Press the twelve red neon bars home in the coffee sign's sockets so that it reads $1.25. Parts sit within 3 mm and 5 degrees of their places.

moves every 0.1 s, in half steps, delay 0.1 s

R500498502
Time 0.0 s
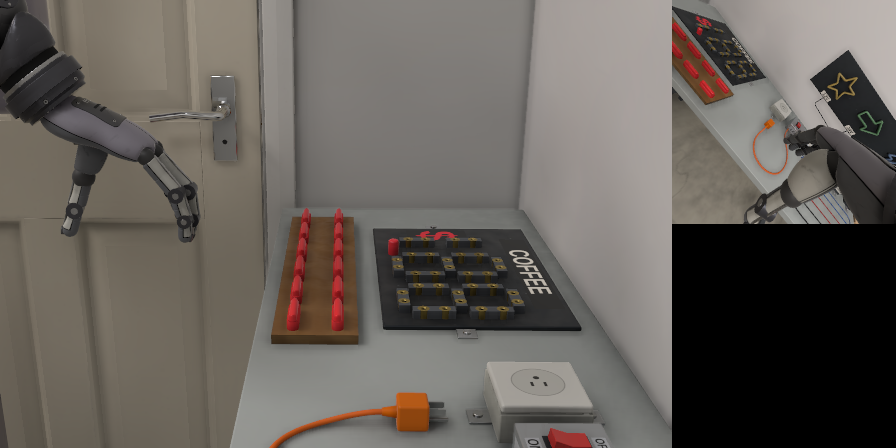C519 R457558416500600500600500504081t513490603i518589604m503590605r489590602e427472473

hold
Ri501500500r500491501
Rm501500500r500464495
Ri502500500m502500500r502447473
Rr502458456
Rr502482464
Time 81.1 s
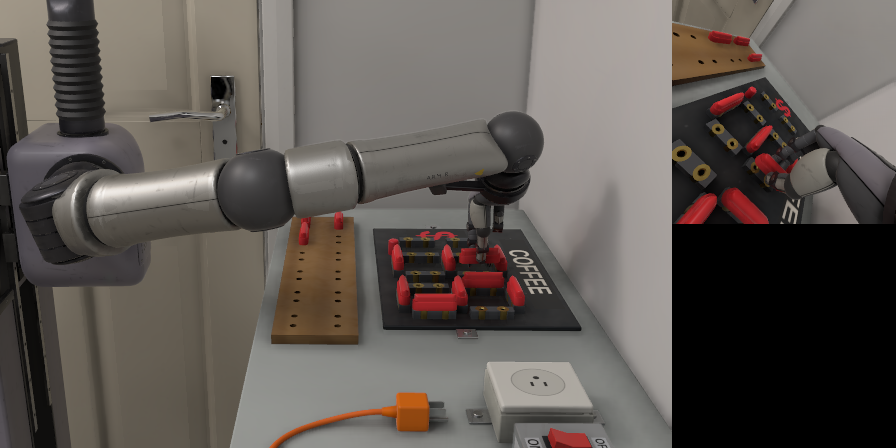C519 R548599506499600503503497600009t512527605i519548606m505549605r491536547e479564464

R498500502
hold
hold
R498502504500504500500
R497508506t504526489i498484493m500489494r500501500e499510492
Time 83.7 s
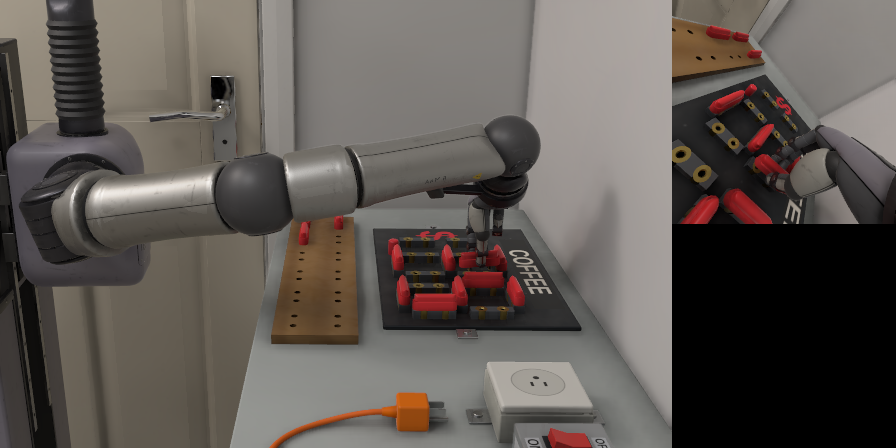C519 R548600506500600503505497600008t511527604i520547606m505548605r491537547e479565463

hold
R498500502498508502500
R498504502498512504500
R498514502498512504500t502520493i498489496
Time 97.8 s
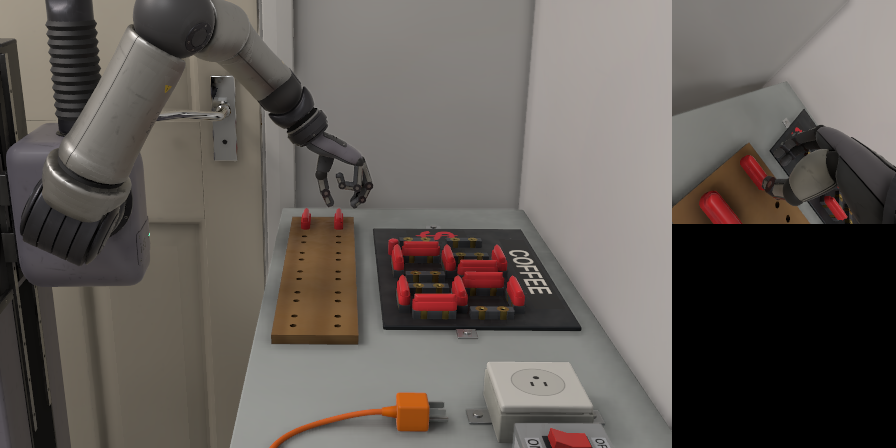C519 R502598558500600499600500504025t513521604i520558605m505558605r491534555e454522491

R495510506
hold
hold
R500500500
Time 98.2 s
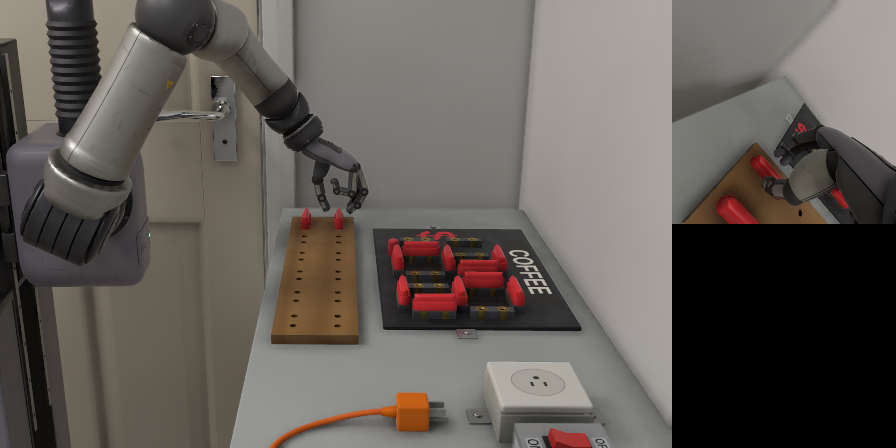C519 R501600560500600500600500499025t513521604i520558605m505558605r491534555e453522496

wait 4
R500500500
hold
hold
R502518498t500504500i500496500m500495500e512506503
R502532496498500500500e515508508
R502530496i500496500m500495500
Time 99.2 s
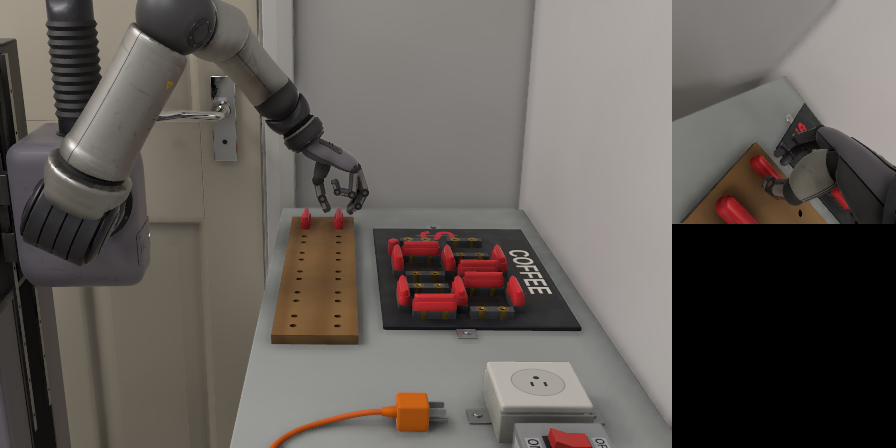C519 R501600559500600501600500499023t513521604i520557605m505557605r491534555e454522495

Rt500503500i500496500m500495500
R500504500t500503500i500496500m500495500
Ri500496500m500495500
Rt500498500i500496500m501500500
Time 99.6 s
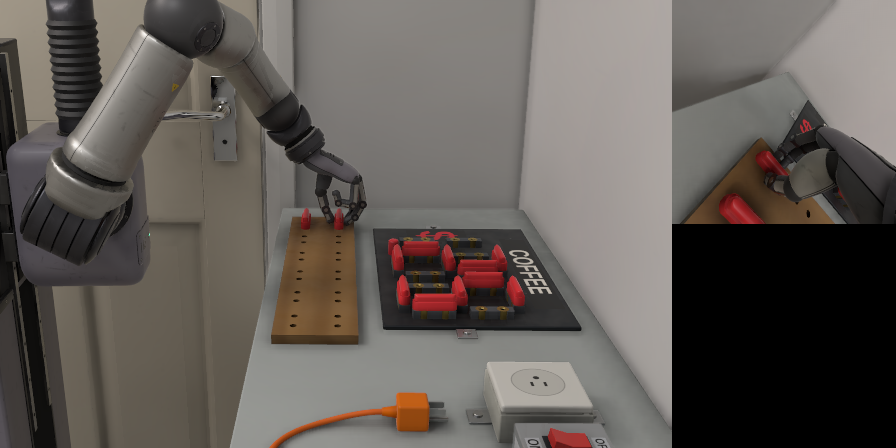C519 R502604559500600500600500500013t513525604i520552605m505550605r491534555e456523497

Ri500496500
Rt500499500i500495500m500501500
hold
Rt501508499i499498499m499496499r500500499
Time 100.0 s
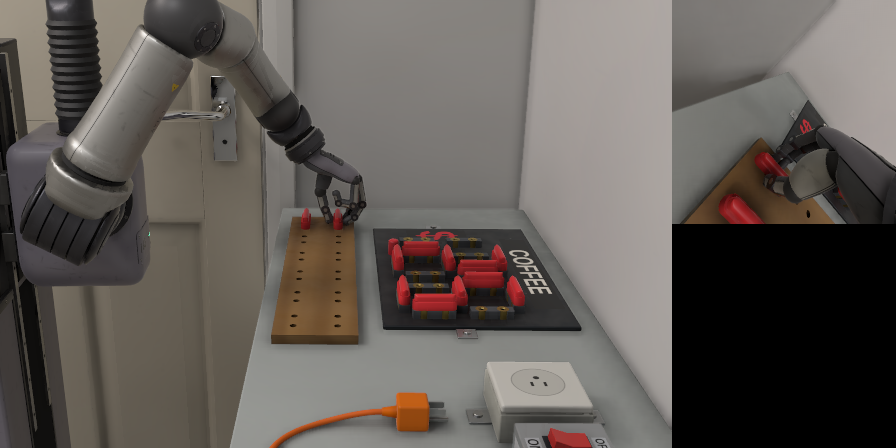C519 R502604559500600500600500500013t513523604i521548605m506550605r491534555e456523497

R498498502t501515496i498495497m499492497r500500497
R498484502t502520493i497492496m499490495
R502468500500496500500i498491496
R515446493500478500500i498489496m500491496r500500498
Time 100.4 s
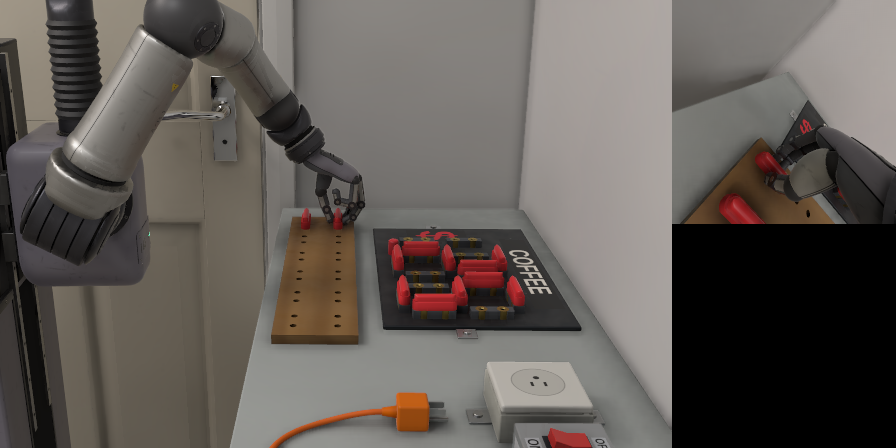C519 R502604559500600500600500500009t513526604i520548605m505548605r491534553e455523496

R531436487502456500500r500500498
R555446477502436500500r500500498
R572466469502424500500t501518494i498490496r500501498e551556393
R582486464500418498500e563576396
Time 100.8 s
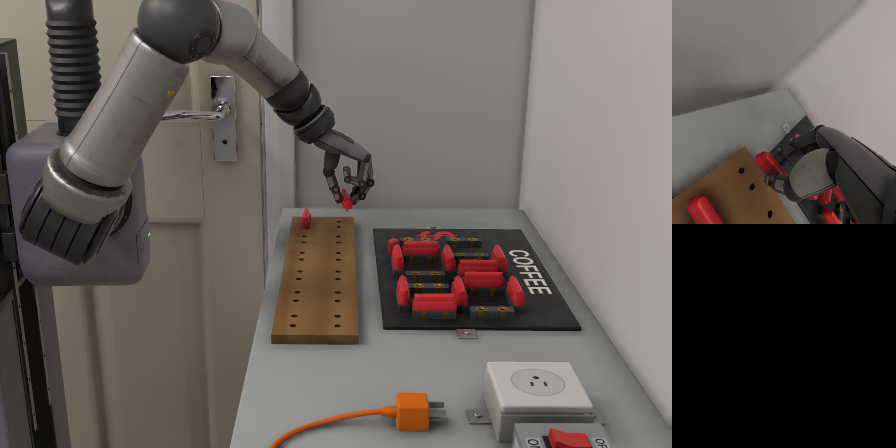C519 R506594557500600500598500520009t513526604i520547605m506548605r491534551e457524486

R582496464500414498500r500501498e566592406
R580498464500414496500e564600424
R578500464502414496500e562606444
R580500464502414496500r500501498e559606470
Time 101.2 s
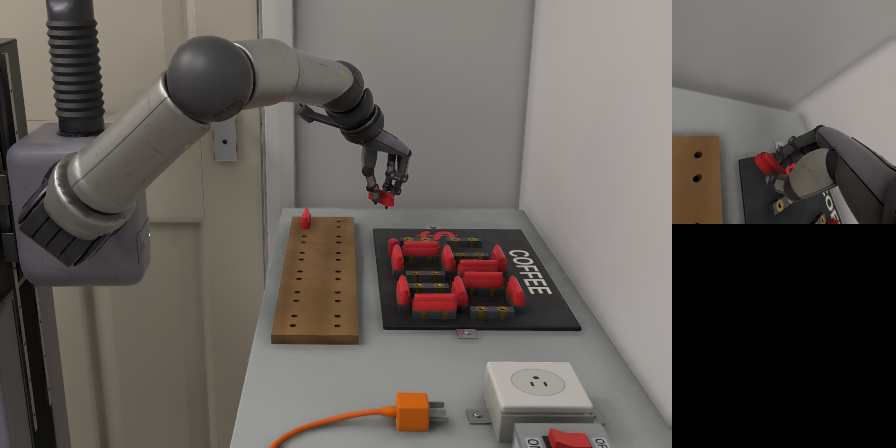C519 R520593551499600501576500564009t512526604i520547605m506548605r491535549e468538470

R582500464500414498500e557600498
R588500463500414498500e559590534
R590502463500416498500e556578566
R584512466502428496500
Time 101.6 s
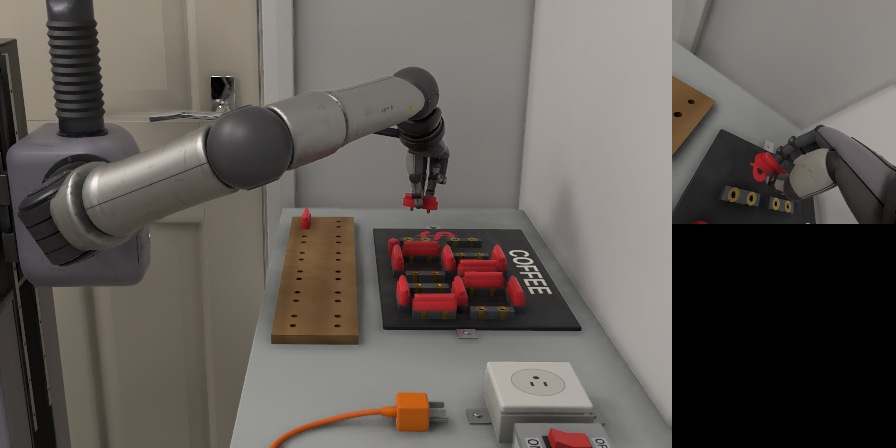C519 R535592545499600501536499593009t512526604i520547605m506548605r491536547e478555468

R571524471502446496500
R546534481502470498500
R521538490500486498500
R507528495
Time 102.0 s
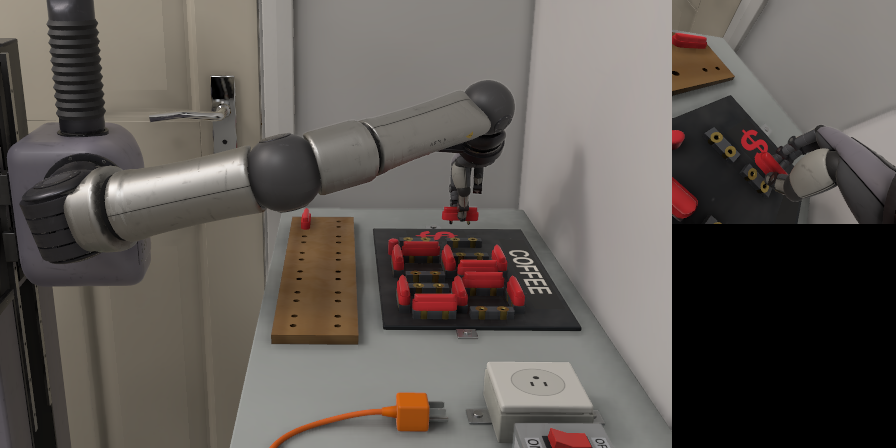C519 R547596540499600503502497600009t512526604i520547605m506548605r491536547e485565482

R500514498
hold
hold
hold
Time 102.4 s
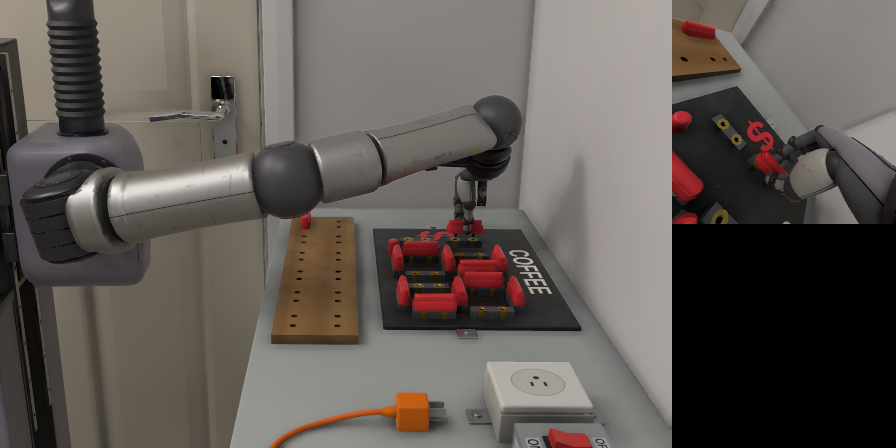C519 R548600539500600503500497600009t512526604i520547605m506548605r491536547e486567482

hold
hold
R498496502
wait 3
R498500504502500500500
R497504506
R497516506
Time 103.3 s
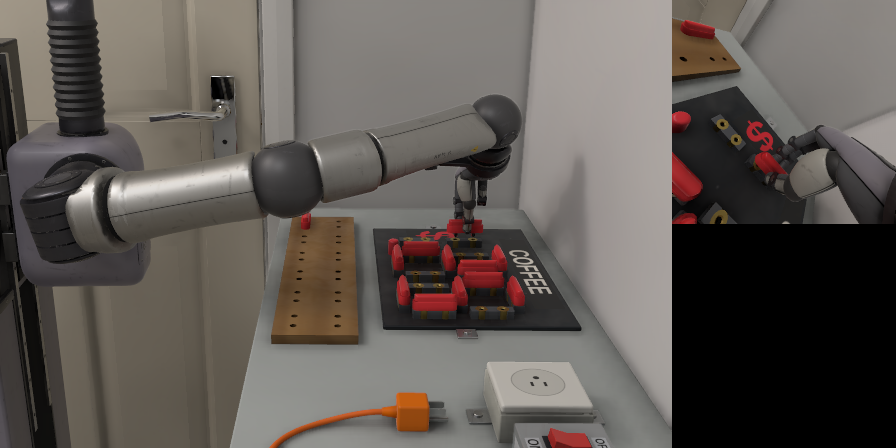C519 R548600539500600503500497600009t512526604i520547605m506548605r491536547e486567482

R498524504502500500500
R500520502
R500514500
Ri499491497
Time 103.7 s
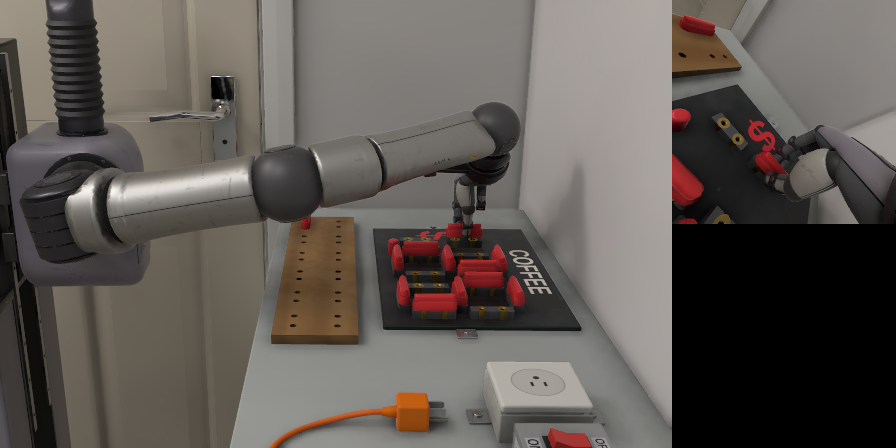C519 R548602539500600504500496600009t512526604i520547605m506547605r491536547e486568481

hold
hold
R500512502t503527488i497487494m499487493
R500514502t503529486m498486492
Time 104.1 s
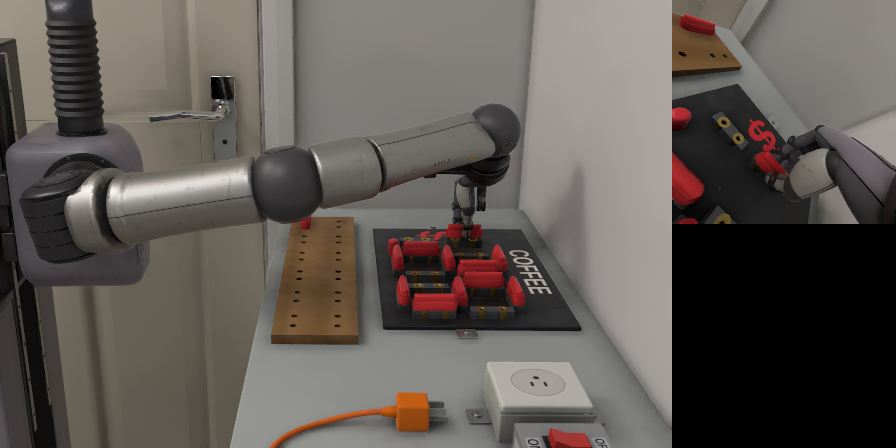C519 R548602539500600504500496600008t513526604i521547605m506547605r491536547e486568481

R500524502t503530486i496486494
R500530502i496487494m496486492
R500530502
R500520500i498486493
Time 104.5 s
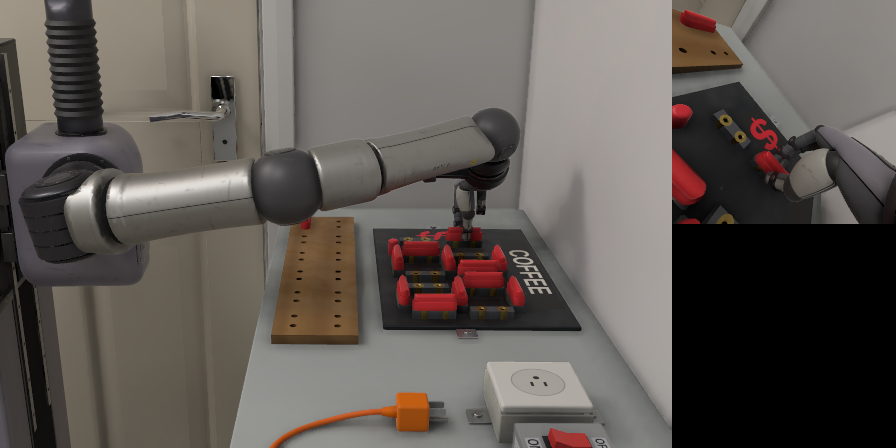C519 R548604539500600505500495600008t513527604i519547605m506547604r491536547e486569481

R500506502
R500494502
R498492502
hold
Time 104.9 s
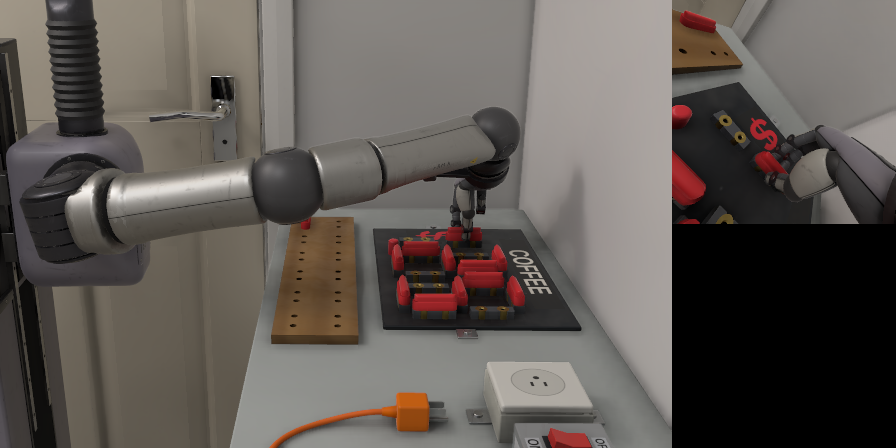C519 R548603540500600504500496600008t513526604i523547605m504547604r491536547e486569481

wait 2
Rt501516495i497493498m500493497
R498496502t500501500i500499500m500499500
R498494502t500499500i500501500m500501500
R498490502t500498499i501502499m500502499
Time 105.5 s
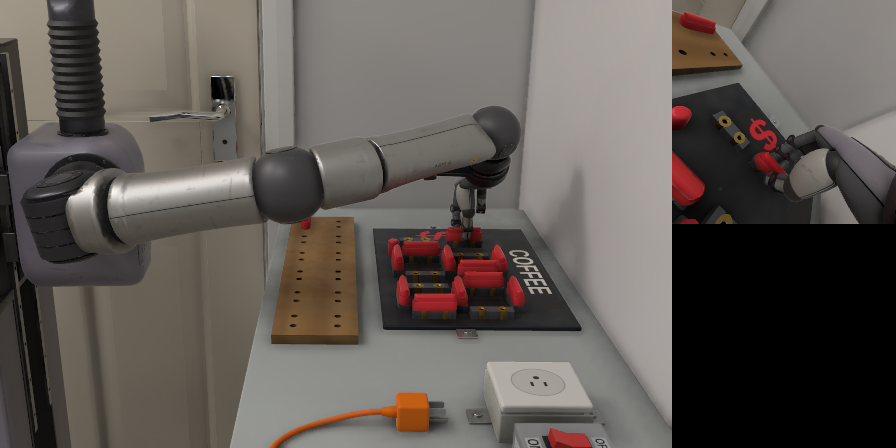C519 R548603540500600504500496600011t513525604i523548605m505548605r491536547e486568481

R498470500t500497499i500504499m500504499
R494452501500504500500t500494500i501509500m500508500r500499502
R471452511498518500500t500497501i499508501r500499504
R444464520498532500500i498505501m500505501r500499505e473466427
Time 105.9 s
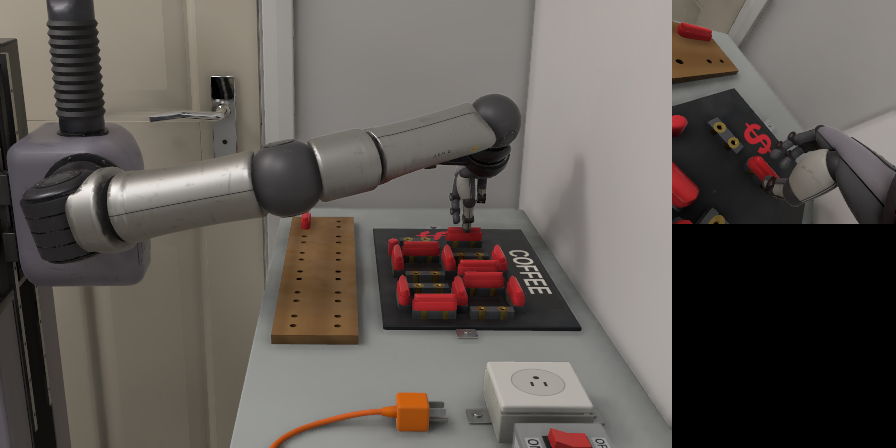C519 R548598540500600504501496600021t513520604i523554605m505554605r491536548e486566482

R417482528498552500500t500501500i497502500r500499505e458456403
R398490534500568500500i498501500m501501500r500499504e447442408
R387498539500578502500m501501500r501499503
R385500540502584502500
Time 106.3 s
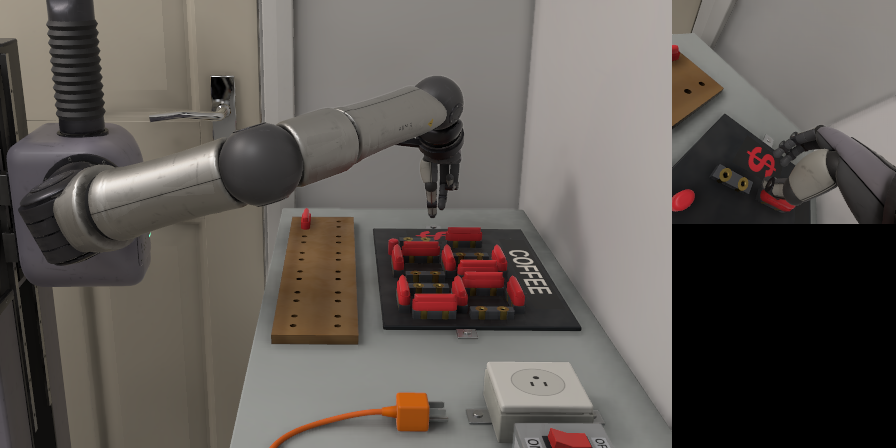C519 R535594544501600502533498594024t513520604i520558605m505557605r491534554e480559468

R387500539502586504500r500500501
R392500537502586504500r500500501e426380535
R394500537500588504500e425384563
R396502535500588504500
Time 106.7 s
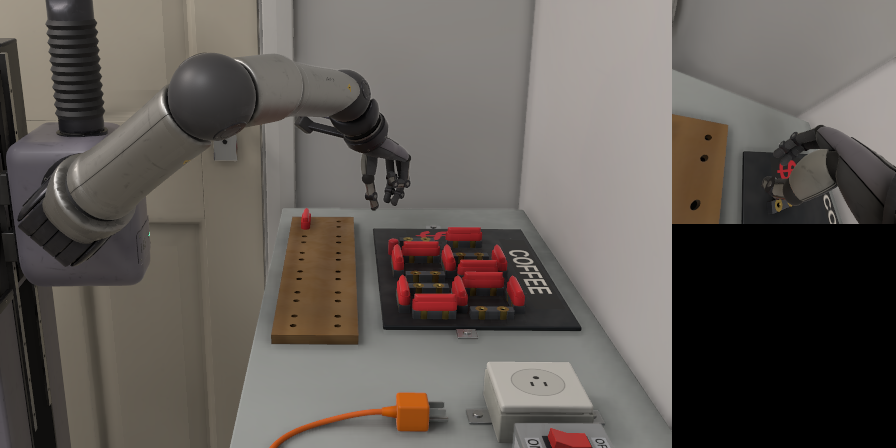C519 R516594550501600502574498567025t513521604i520558605m506558605r492534555e468540466

R392502537500590502500
R387502539500588502500
R398512534498578500500e445452601
R417526528498560500500e476480580
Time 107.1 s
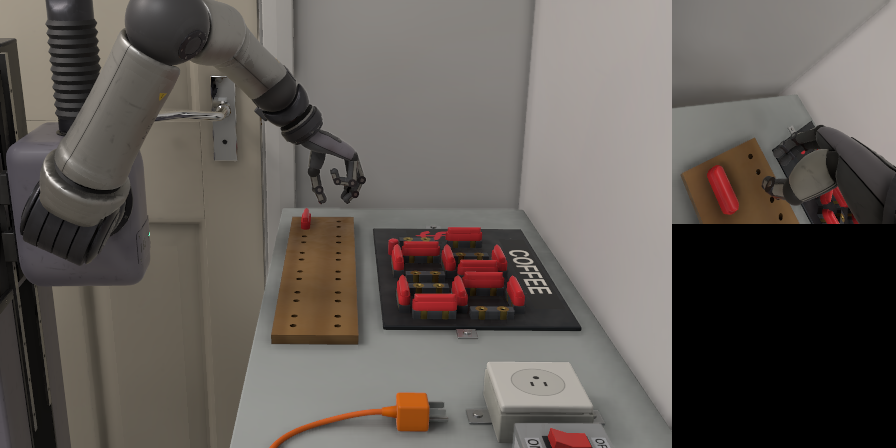C519 R497595557500600501598500522025t513521604i520558605m506558605r492534555e454523482

R448530519500538502500e497496552
R473524509e501500530
Re503502512
R496506502500502500500
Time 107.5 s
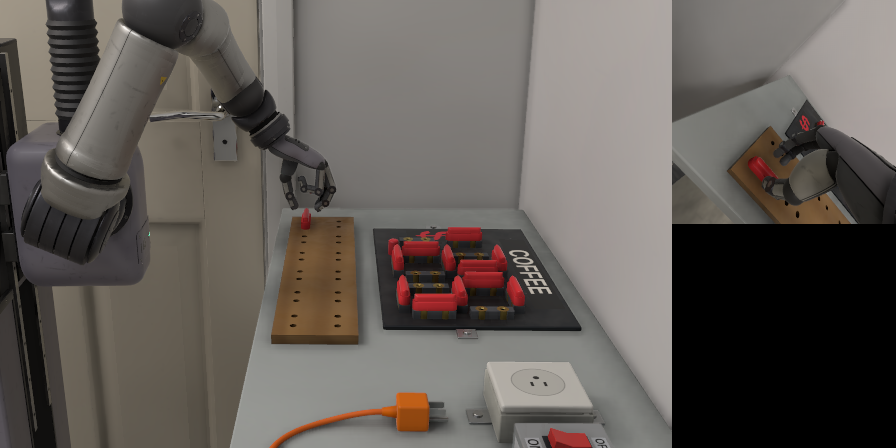C519 R488599559500600500600500500025t513521604i520558605m506558605r492534555e450520493

hold
hold
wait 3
R502500500
hold
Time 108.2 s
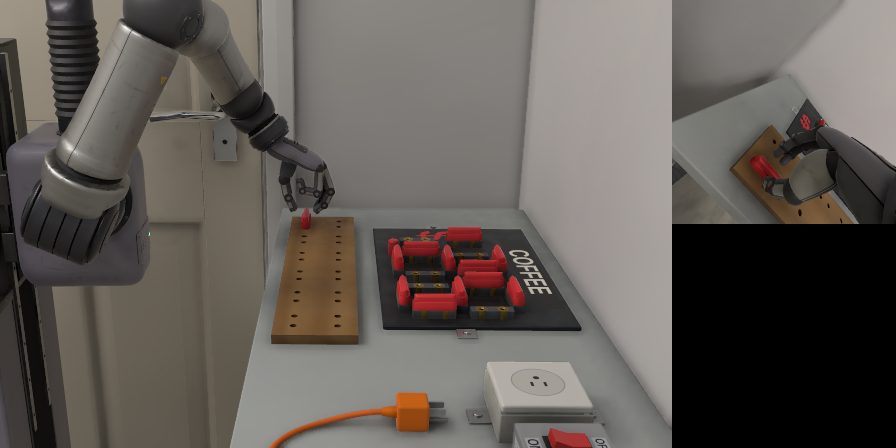C519 R488600560500600500600500499025t513521604i520558605m506558605r492534555e451520494

hold
hold
R500518500t500501500i500498500m500498500
R502532498t500504500i500495500m500495500
R502530498m500495500
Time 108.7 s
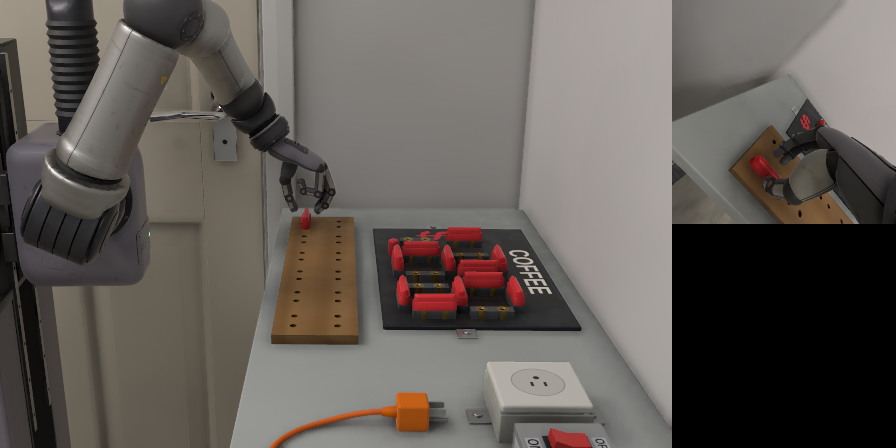C519 R489600559500600500600500499024t513521604i520558605m506557605r492534555e451520494

Rt500504500i500495500m500495500
R500504500t500503500i500495500m500495500
Rt500503500i500495500m500495500
Rt500504500i499494500m500495500
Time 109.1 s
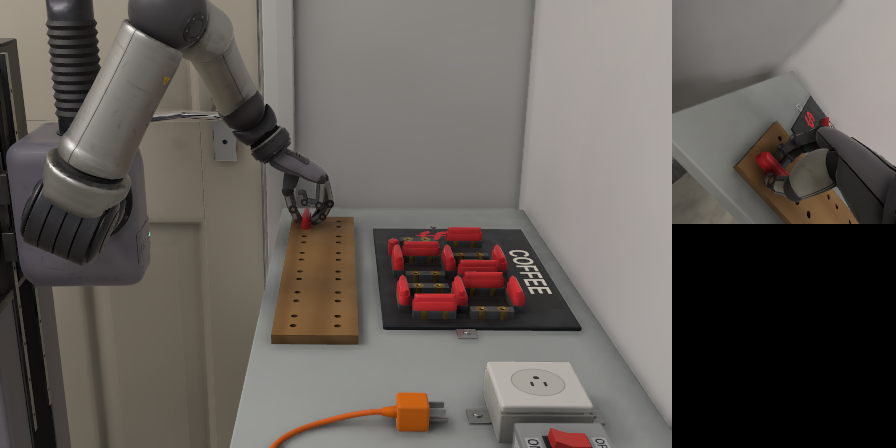C519 R489604559500600500600500499013t513525604i520551605m506551605r492534555e451521496

Rt500501500i499499500m500499500
Rt501508498i499497499m499497498r500500499
R500498500t502516495i499494497m499493496r500500497
R500486500t502520492i498491496m499491495
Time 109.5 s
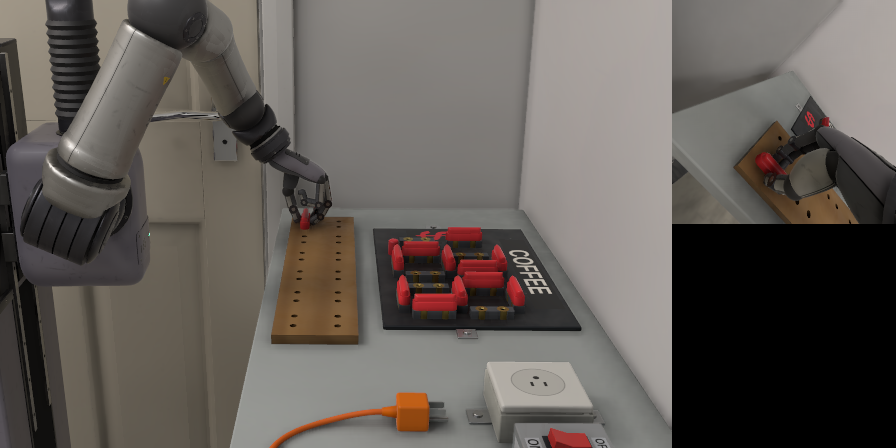C519 R489604559500600500600500499011t513525605i520549606m505549606r492534555e451520496

R502468500500496500500t502519493
R513446495500478500500t502519493i498489496m500490496r500500498e504502446
R528436487500456500500r500500498e515514413
R549446475500436500500t501519493r500500498e533532391
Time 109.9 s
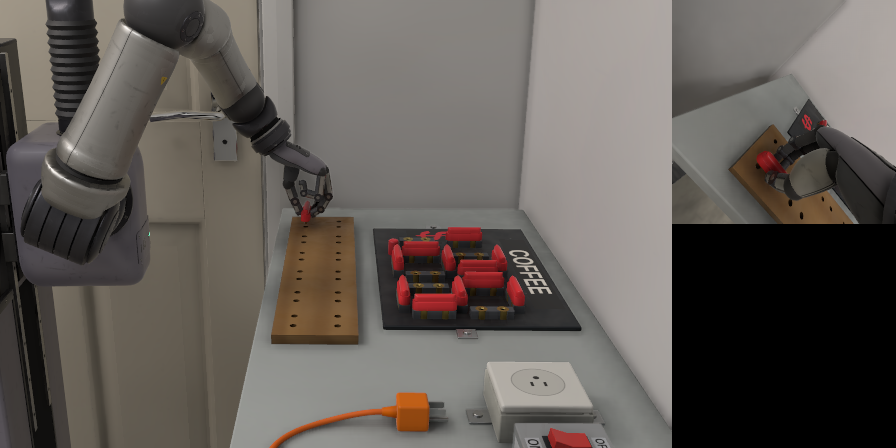C519 R489600559500600500600500503009t513527604i519549605m505548605r492534552e451520492

R566466467502422498500e544552384
R574486465502418498500i498490496r500500498e554568389
R574496465500416498500e555582399
R572500465500416498500e555592413
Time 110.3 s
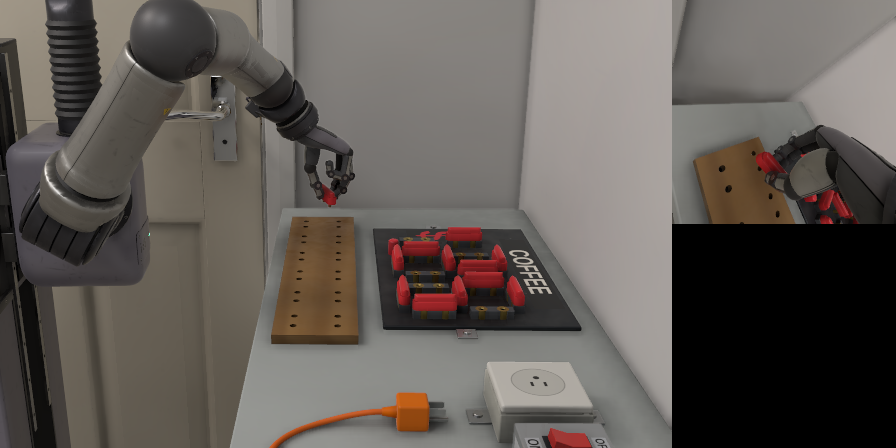C519 R499593554500600501590500543009t513527604i520548605m506548606r492534550e458528474

R570500465500416498500r500501498e556600429
R572500465502414496500
R574500465502414496500
R578500464502414496500
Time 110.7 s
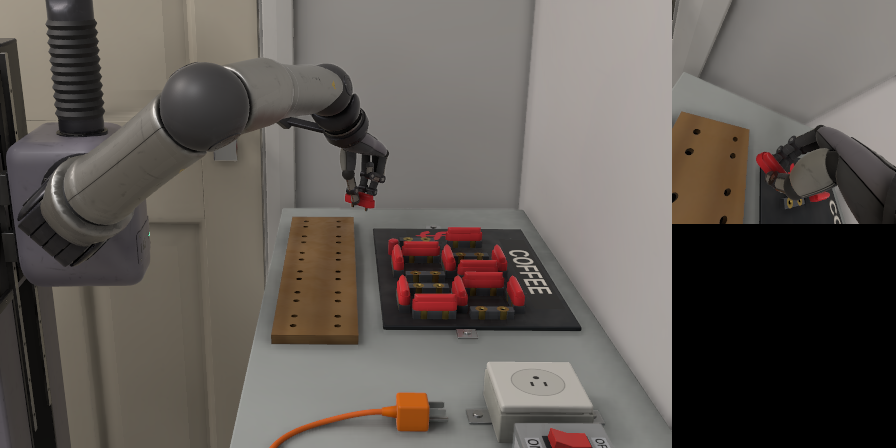C519 R511593548500600501559499581009t513527604i519548605m506548606r492535548e467544461

R580502464500418498500r499501499
R576512466500430498500
R567524471500446498500
R544534480500468498500
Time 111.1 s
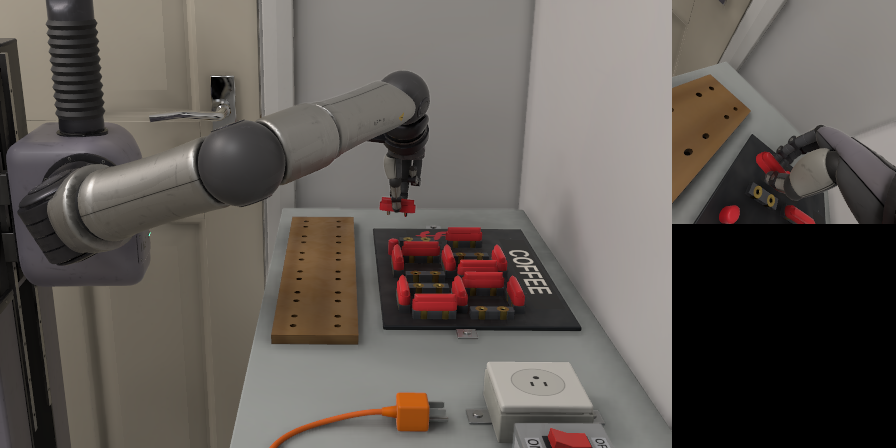C519 R525593542499600502515498599009t513527604i519548605m506548606r491536547e476558462

R521538490500484498500
R504528496e506522499
hold
hold
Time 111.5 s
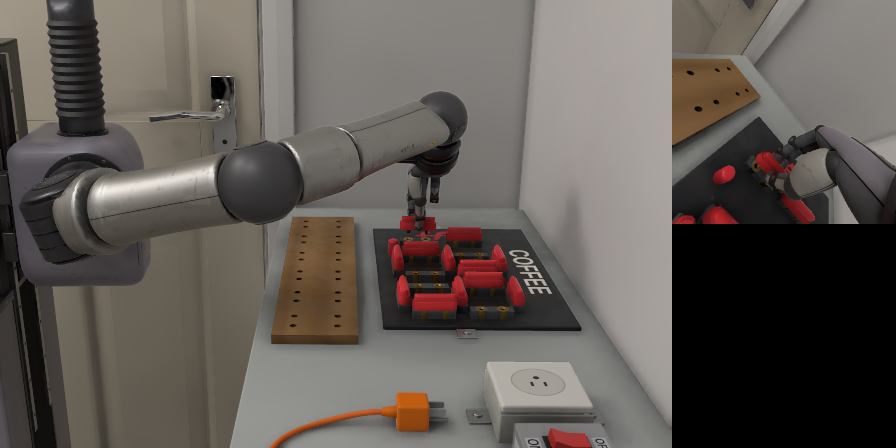C519 R531599539499600503500497600009t513527604i519548605m506548606r491536546e480563465

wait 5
R498498504
hold
hold
R498500504500496498500
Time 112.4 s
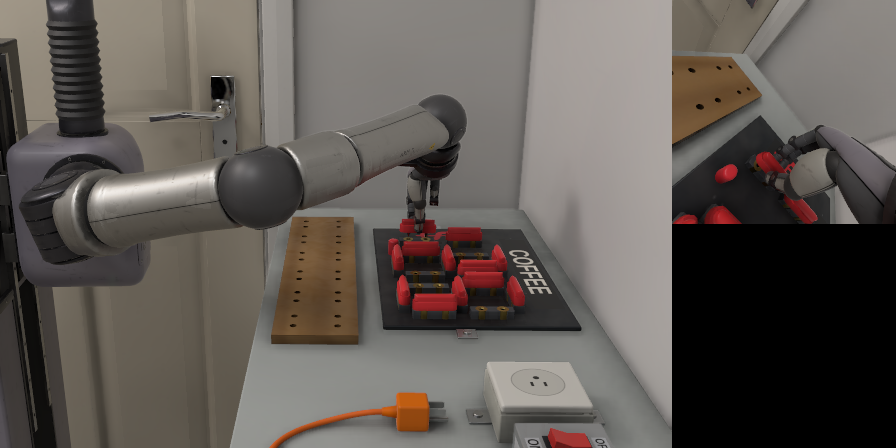C519 R531600539500600503501497600009t513527604i519548605m506548606r491536546e480564465

R498506504500494496500
R498516504
R498524502500496498500i499491497m498490495
R498520502
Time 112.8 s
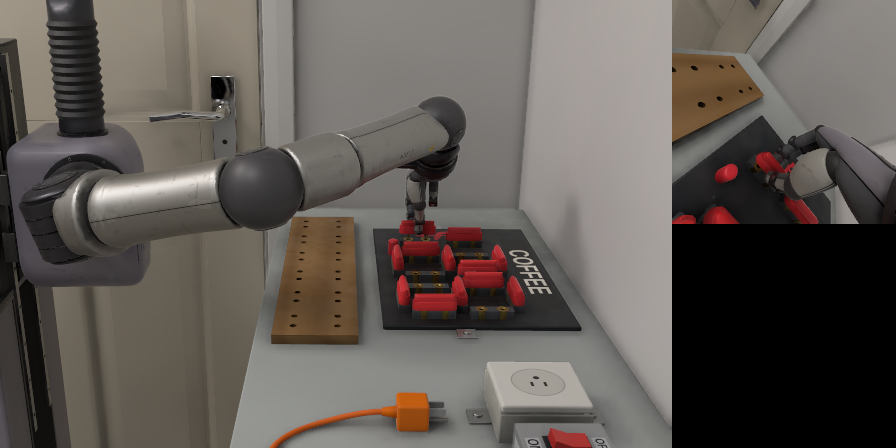C519 R531601539501600503498497600009t513527604i519548605m506548606r491536546e480565465

hold
hold
hold
R502514502t502523491i498489496m501489495
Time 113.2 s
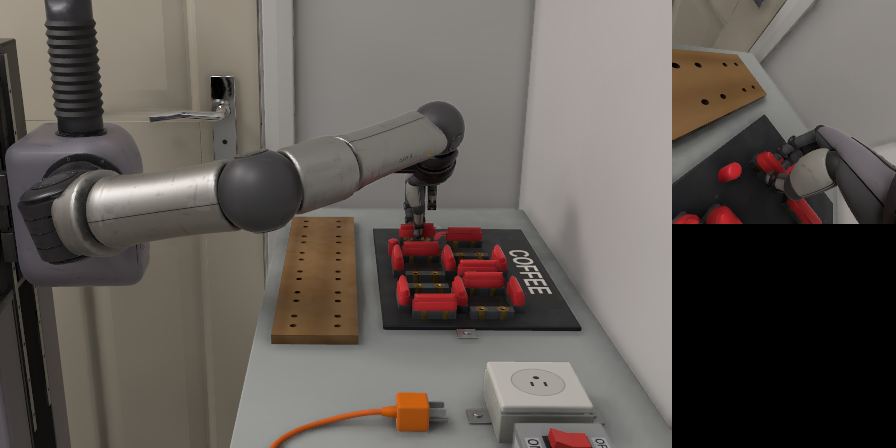C519 R530602539502600503497497600008t512527604i520548605m504548605r491536546e480565464

R502516502t503529486i497486494m500486492
R502526502t503530486
R502532502i497485494m497485492
R500532502i497486494
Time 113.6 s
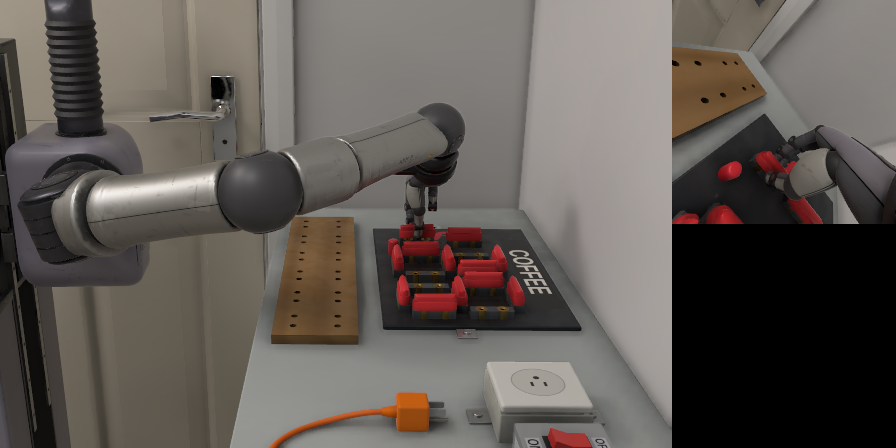C519 R531603539502600503497497600008t513527604i520548605m508547604r491536546e480565464

R500522502t502530485
R498508502t503531485i496485493m496486493
R498496502
R498494502
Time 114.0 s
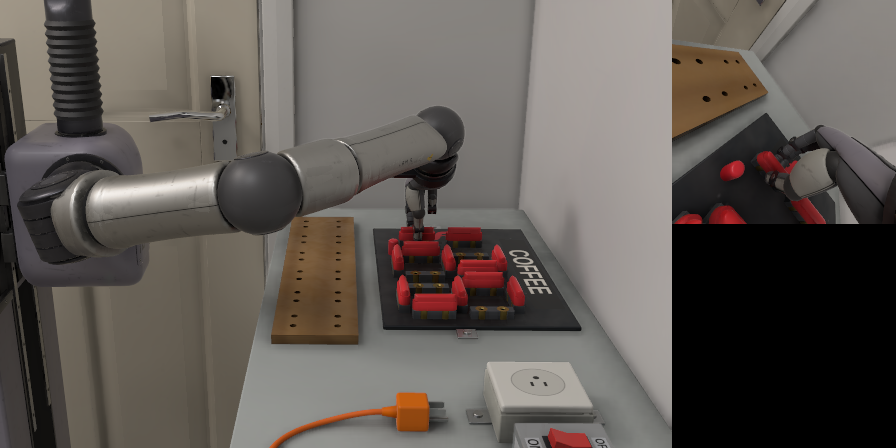C519 R530603539502600503497497600008t512527604i517548605m506548605r491536546e480566464

R500494502
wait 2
Rt502516494i501491496m501492496
R500498502t501500500i500499500m500499500
R500496502t500499500i499501500m500501500
R500490502t500498500i499503500m499503500
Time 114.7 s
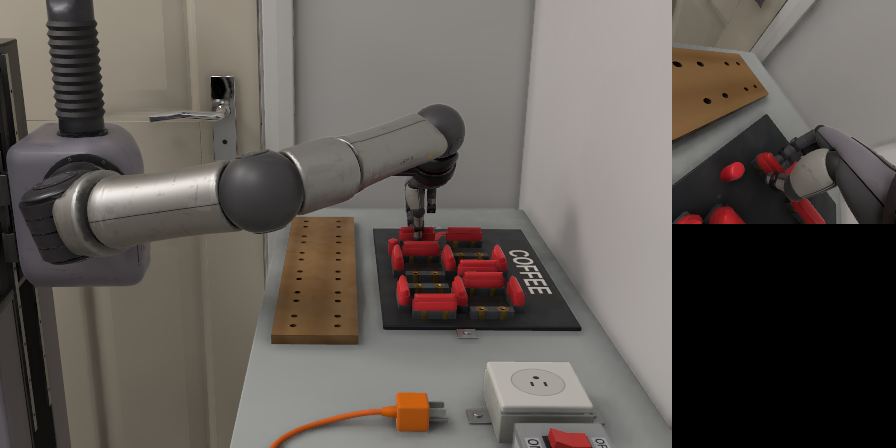C519 R530603539501600503497497600010t512526604i517548605m504548605r491536546e480565464

R500470500t500497500i499504500m499504500
R498448502t500493500i500508500m500509500r500499502
R496426502t501489500i502513500m501514500r500499504
R492414499500502500500t501492500i503511500r500500505e493468509
